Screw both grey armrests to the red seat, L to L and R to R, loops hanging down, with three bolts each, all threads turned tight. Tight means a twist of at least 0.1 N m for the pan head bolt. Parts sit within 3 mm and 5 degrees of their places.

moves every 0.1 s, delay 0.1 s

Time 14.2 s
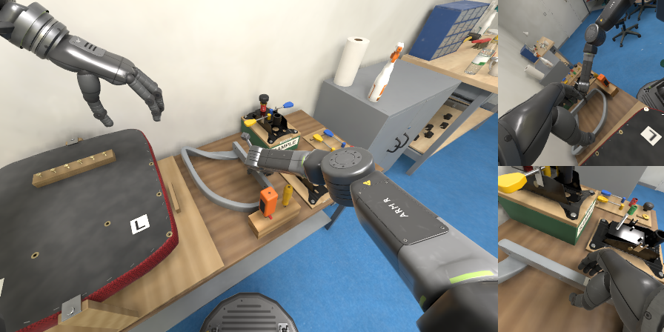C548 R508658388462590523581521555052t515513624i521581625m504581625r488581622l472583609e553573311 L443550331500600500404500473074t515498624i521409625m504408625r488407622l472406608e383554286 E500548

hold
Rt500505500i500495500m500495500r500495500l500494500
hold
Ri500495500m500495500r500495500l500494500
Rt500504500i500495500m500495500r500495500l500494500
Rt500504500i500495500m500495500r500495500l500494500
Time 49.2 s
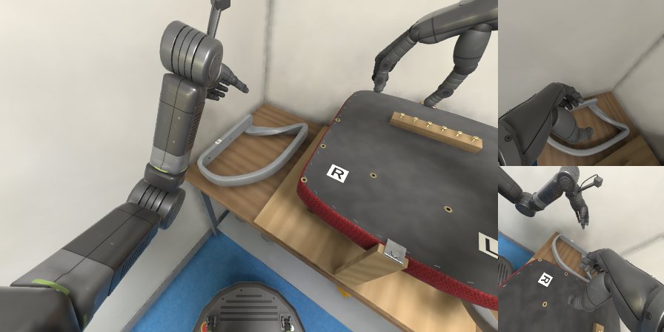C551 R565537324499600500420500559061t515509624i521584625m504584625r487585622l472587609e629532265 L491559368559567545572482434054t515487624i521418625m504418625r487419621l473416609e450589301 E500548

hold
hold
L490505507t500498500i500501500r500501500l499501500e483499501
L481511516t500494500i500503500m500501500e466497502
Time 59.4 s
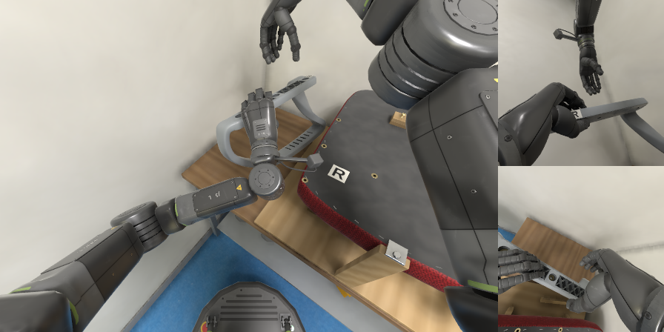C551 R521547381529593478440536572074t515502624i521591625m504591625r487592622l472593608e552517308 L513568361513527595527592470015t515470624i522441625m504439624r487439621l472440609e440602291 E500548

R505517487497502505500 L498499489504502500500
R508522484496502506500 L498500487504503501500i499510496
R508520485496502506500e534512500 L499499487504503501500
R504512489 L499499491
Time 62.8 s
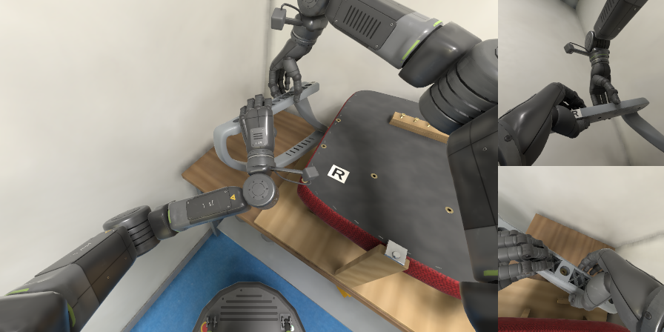C551 R527569371520593468441538572053t515513624i521580625m504582625r487583622l473583610e578529309 L513569356516524596522594473015t515470624i521440625m504439624r487439621l472440609e435603289 E500548

Rt500504500i500495500m500495500r500495500l500496500
Rt500499500i500501500m500495500r500495500l500496500 Lr500503499
Rt500505500i500498500m500499500r500495500l500496500
Rt501518497i500491499m500497499r500497500
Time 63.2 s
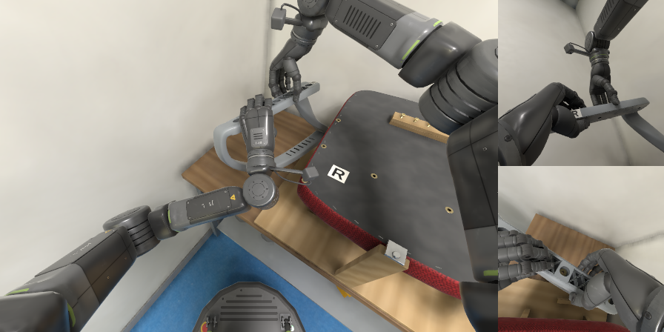C551 R527569371520593468441537572048t515515624i521577625m504577625r487577622l473578609e577529309 L513569356516524596522594473015t515470624i521440625m504439624r487439621l472440609e435603289 E500548

Rt502531493i499484497m500494498r501496499
Rt502533491i499483497m500492498r501495499
Rt502533491i499482496m500490498l500498500
Ri500481496l500497500
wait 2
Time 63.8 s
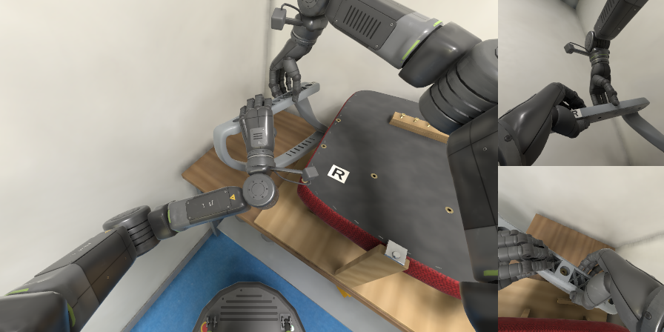C551 R527569371520593468441537572044t515517624i521576625m504577625r488577622l473574609e578529309 L513569356516524596522594473015t515470624i521440625m504439624r487439621l472440609e435603289 E500548

L499498499500500500500t504482494i499505498m500502499r500502499l501501500
Lt500499500i500501500m500501500r500501500l499500500
Lt500501500i500499500m500499500r500499500l500499500
Lt500501500i500498500m500498500r500498500l500498500
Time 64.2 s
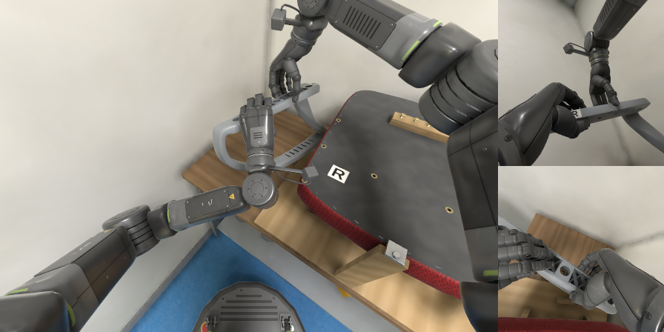C551 R527569371520593468441538572044t515517624i521576625m504577625r488577622l473573609e578529309 L513569356516525596521594472017t514472625i521440625m504439625r487439621l472439609e435603289 E500548

Lt501500499i500497500m500497500r500497500l500497500
Lt501501499i500496500m500496500r500496500l500497500
Lt501506499i500491500m500491500r500491500l500491500
Lt501512500i500486501m500486501r500489500l501487500
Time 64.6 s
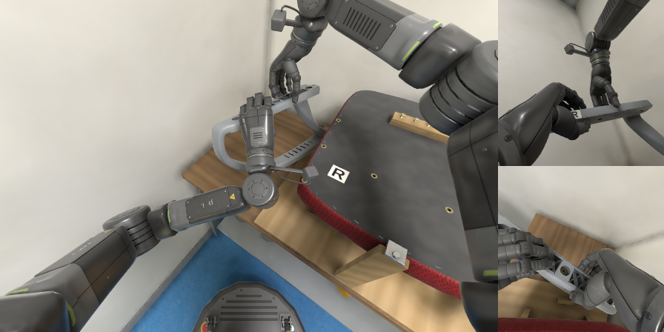C551 R527570371520593468441537572044t515518624i521577625m504577625r488577622l473573609e578529309 L513569356516524596522594473023t515475624i521437625m504436624r487435621l472436609e435603289 E500548

Lt501515500i500482501m500485501r501488501l500482500
Lt500512500i500486500m500486500r501487501l500484500
Lm500492500r500489500
hold
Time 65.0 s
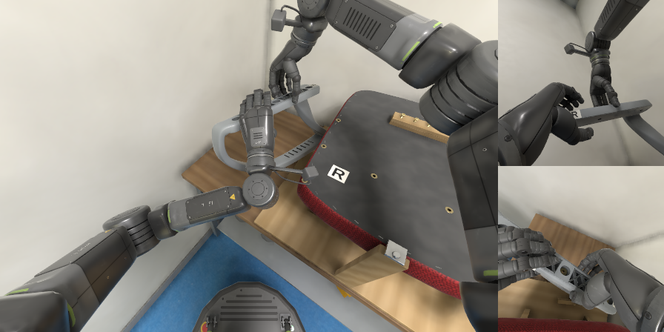C551 R527570371520593468441537572044t515518624i521577625m504577625r488577622l473573609e578529309 L513569356516524596522594473056t515489624i521418625m504418625r488420622l472416609e435603289 E500548

hold
Li500499500
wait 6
L498497494
L497496486
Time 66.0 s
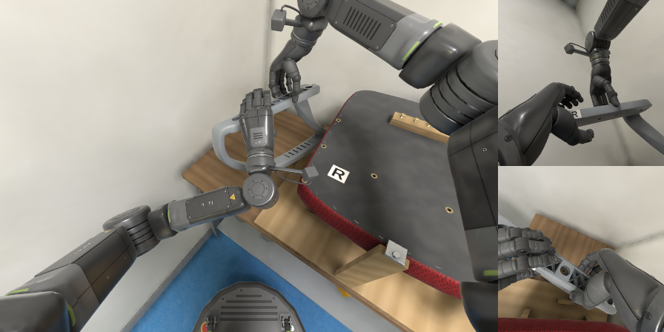C551 R527569371520593468441537572044t515518624i521577625m504577625r488577622l473573609e578529309 L513569356516524596522594473060t515491624i521416625m504416625r487415621l472413609e435603289 E500548

L495493477
L494487470501499500500e498503497
L491477471500497500500e502500501
L489464478500495500500e508495507
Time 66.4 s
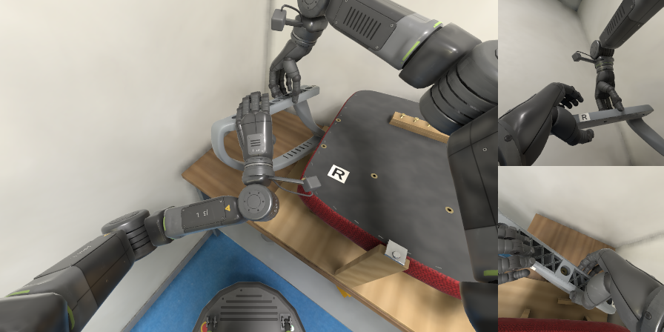C551 R527569371520593468441537572044t515518624i521577625m504577625r488577622l473573609e578529309 L511565347515524596522594473060t515491624i521416625m504416625r487415621l472413609e434604287 E500548

L486454487500493500500e513489513
L483449494500492500500e515484517
L475458502500491500500e505485514
L463475512501490500500e489489508
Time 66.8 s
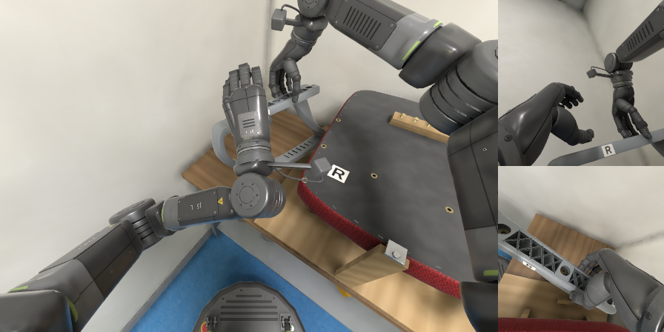C551 R527569371520593468441537572044t515518624i521577625m504577625r488577622l473573609e578529309 L504547343505524597525594475060t515491624i521416625m504416625r487415621l472413609e439600292 E500548

L454490519501489500500e474494502
L451499522500489500500e469497497
R502496496502499500500 L457501520500491500500e472498495
R509497491505496502500 L466502516501493500500e478499496
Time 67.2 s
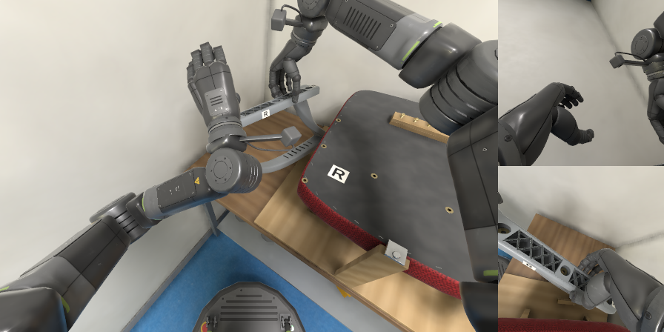C551 R527569371520593468441537572044t515518624i521577625m504577625r488577622l473573609e578529309 L485543351490525596528594479060t515491624i521416625m504416625r487415621l472413609e431597294 E500548

R518497485508492504500e537502487 L479501509501495500500e486499497
R524496481510489506500e546504481 L492500503
R527495478512487507500
R527497477512487506500
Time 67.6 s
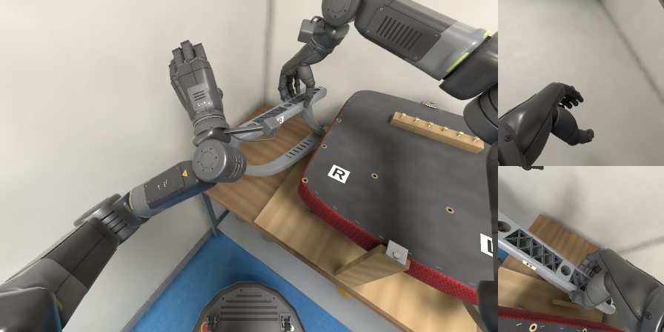C551 R535569365517597483430524568044t515518624i521577625m504577626r488577622l473573609e592530303 L477544355485524596529594481060t515491624i521416625m504416625r487415621l472413609e425597292 E500548

R526499478511488506500
R527501478510489506500
R528506477508491505500
R528510477505495502500
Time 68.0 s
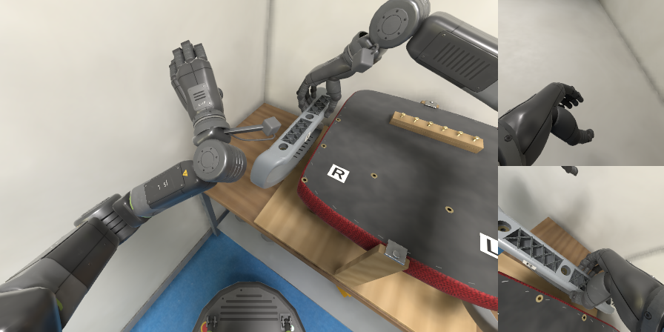C551 R546571357510600500418508557044t515518624i522577625m504577626r488577622l473573609e612537291 L477544355485524596529594481060t515491624i521416625m504416625r487415621l472413609e424597292 E500548

R524512480502498501500
R517510486
R510505491e509500488
L498499499
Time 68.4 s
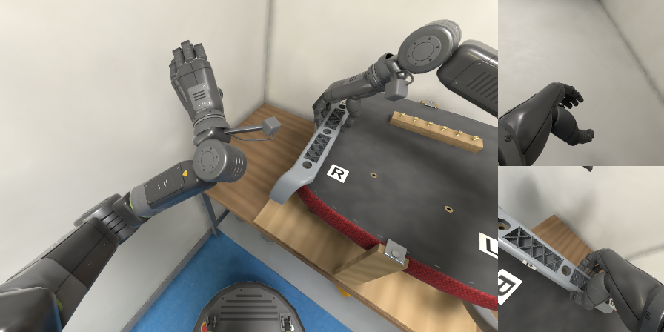C551 R555577350508600504416505554044t515518624i522577625m504577626r488577622l473573609e621542280 L477544355485524596529594481060t515491624i521416625m504416625r487415621l472413609e424597293 E500548

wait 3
Rt504533491m501489497r499495499
hold
hold
R499499498
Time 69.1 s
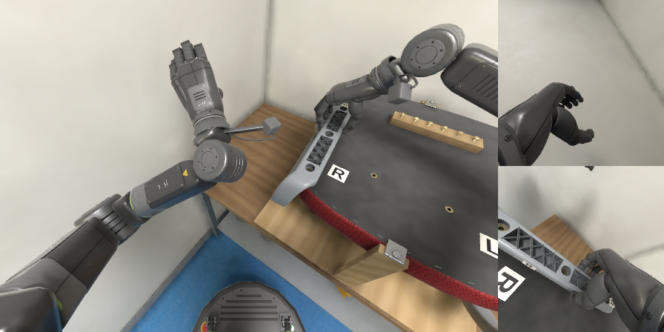C551 R556577350508600504416505554044t515518624i522576625m505577626r487577622l473573609e623541279 L477544355485524596529594481060t515491624i521416625m504416625r487415621l472413609e424597292 E500548

R498502498
R498504498
R498503498
R498500498
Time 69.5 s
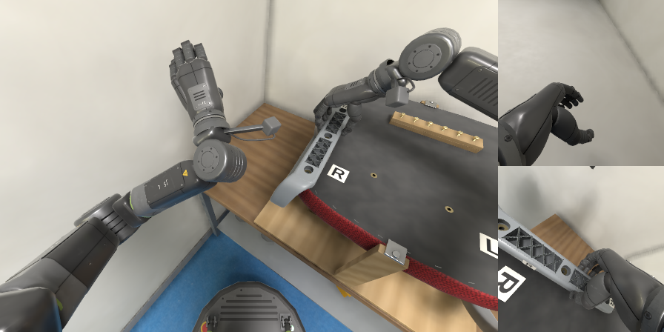C551 R556579350508600504416505554044t516518624i522577625m505577626r487577622l473573609e623542279 L477544355485524596529594481060t515491624i521416625m504416625r487415621l472413609e424597292 E500548

hold
hold
hold
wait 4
R499496499500499500500
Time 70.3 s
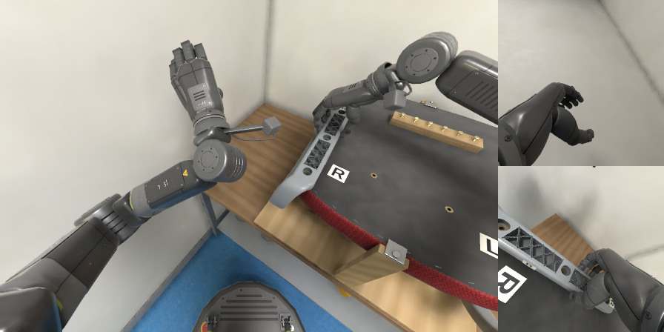C551 R556580349508600504416505554044t516518624i522577625m505577626r487577622l473573609e623542279 L477544355485524596529594481060t515491624i521416625m504416625r487415621l472413609e424597292 E500548

hold
hold
R498497499
hold
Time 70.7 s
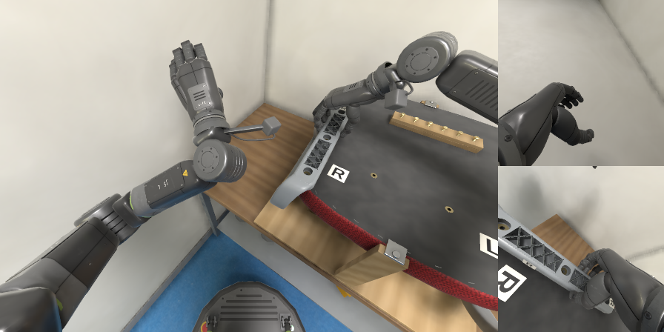C551 R556580350508600503415505553044t516518624i522577625m505577626r487577622l473573609e623542279 L477544355485524596529594481060t515491624i521416625m504416625r487415621l472413609e424597292 E500548

hold
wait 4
R499494499
hold
hold
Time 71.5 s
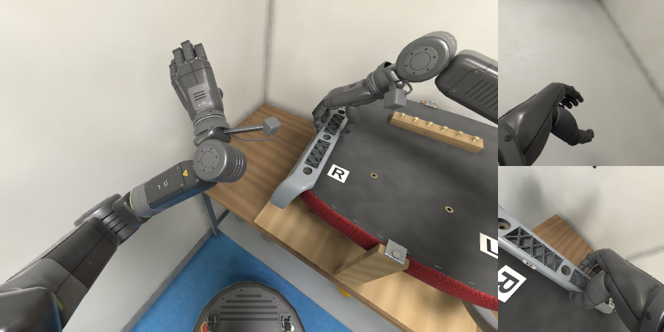C551 R555580350508600503415505553044t516518624i522577625m505577626r487577622l473573609e623542279 L477544355485524596529594481060t515491624i521416625m504416625r487415621l472413609e424597292 E500548

hold
R499498498
R500499498
R500501498
R499502498
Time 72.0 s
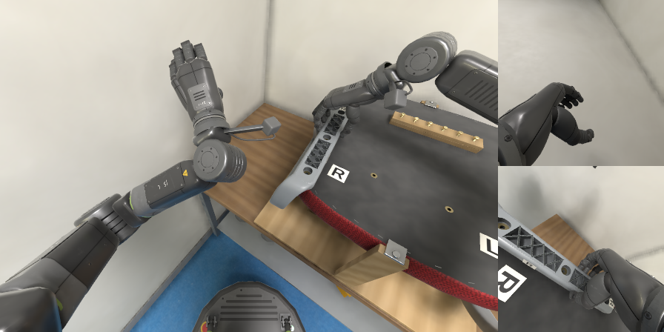C551 R556580350508600503415505553044t516518624i522577625m505577626r487577622l473573609e623542279 L477544355485524596529594481060t515491624i521416625m504416625r487415621l472413609e424597292 E500548

R499503498
R499502499
R500502499
R500503499
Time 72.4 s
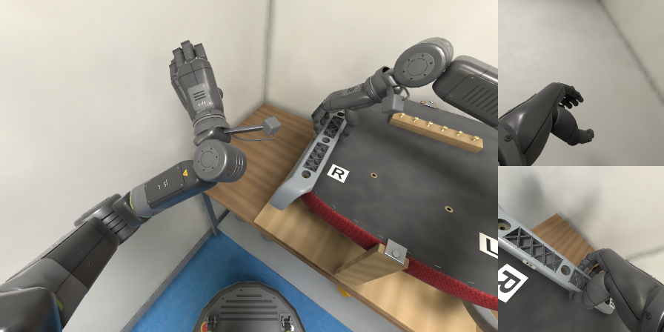C551 R555582350508600504415504553044t516518624i522577625m505577625r487577622l473573609e623543279 L477544355485524596529594481060t515491624i521416625m504416625r487415621l472413609e424597293 E500548

R500503499
R499504499500501499500
hold
Rt501533490i498482496m499490497r501495499
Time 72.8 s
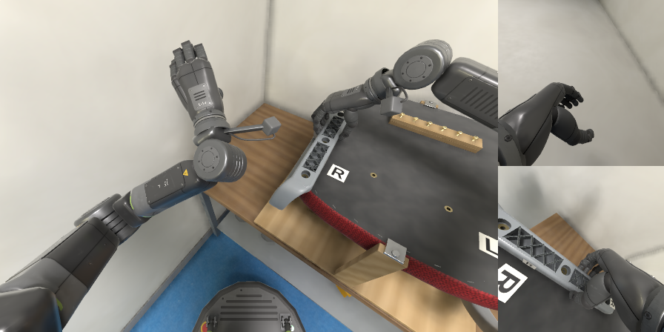C551 R556583350508600505416504554044t516517624i522576625m505577625r487576621l473573609e623543279 L477544355485524596529594481060t515491624i521416625m504416625r487415621l472413609e424597293 E500548

hold
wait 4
R500499499
R500494498
R500490499
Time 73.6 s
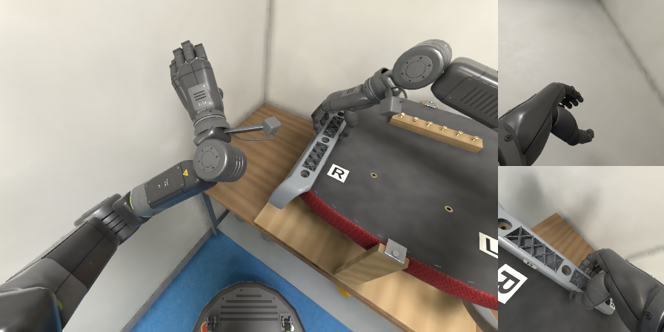C551 R556582350508600504416504554044t515517624i520577625m504577625r487576621l473573609e623543279 L477544355485524596529594481060t515491624i521416625m504416625r487415621l472413609e424597293 E500548

R499486499
R498487498
hold
hold
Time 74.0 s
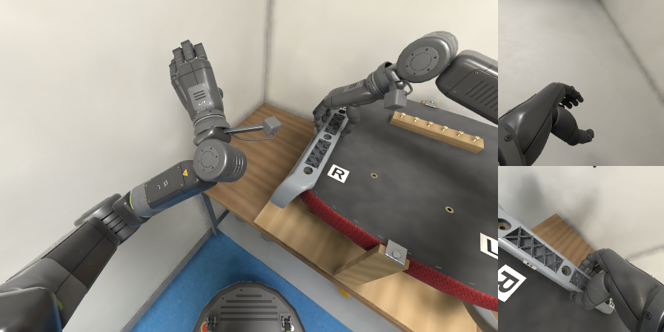C551 R556580349508600504416505554044t515518624i520577625m504577625r487577621l473573609e623542279 L477544355485524596529594481060t515491624i521416625m504416625r487415621l472413609e424597292 E500548

hold
hold
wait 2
R499497499501499500500r501496500
R498498499
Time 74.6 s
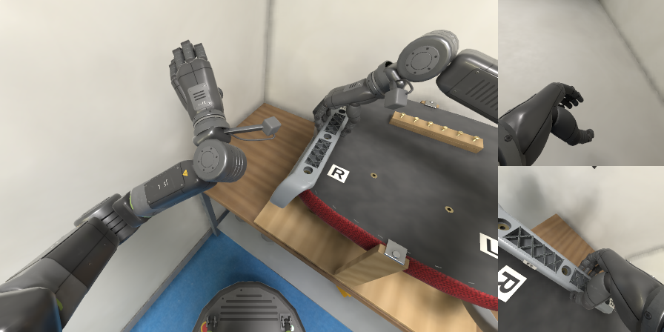C551 R556579349508600504416505554044t515518624i520577625m504577625r487577621l473573609e623542279 L477544355485524596529594481060t515491624i521416625m504416625r487415621l472413609e424597292 E500548

R498498499500499500500
hold
hold
hold
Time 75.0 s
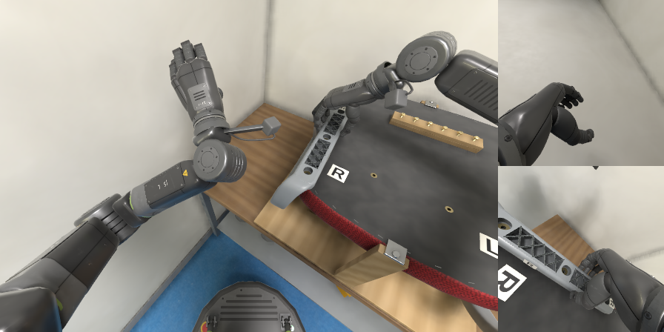C551 R555580350508600504415505552044t515518624i520577625m504577625r488577622l473573609e623543279 L477544355485524596529594481060t515491624i521416625m504416625r487415621l472413609e424597292 E500548

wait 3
R500498498
R500499497
R500501498
R499501498
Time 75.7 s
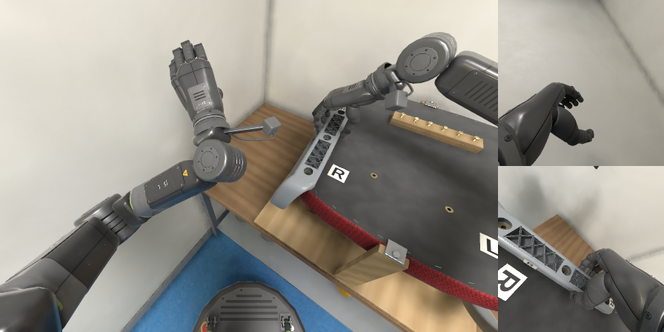C551 R556580349508600504415505552044t515518624i520577625m504577625r488577622l473573609e623543279 L477544355485524596529594481060t515491624i521416625m504416625r487415621l472413609e424597292 E500548

R499502499
R499502499
R500502499
R500502499
